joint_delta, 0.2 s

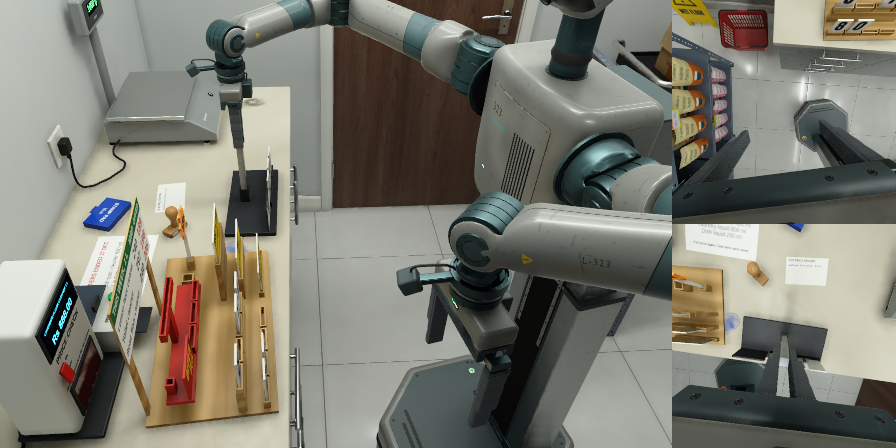R joints 99 67 -99 99 -86 88 -137, 573 -473 197, 0 1 -100, -21 -98 -1, 15. L joints -18 122 23 138 112 -70 55, 385 352 285, 0 0 -100, 0 -100 0, 128. Torso joints 821. Base. Camera 674 746 937, -22 -73 -64, -96 27 1

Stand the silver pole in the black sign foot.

R492501498501496491500485 B500500500
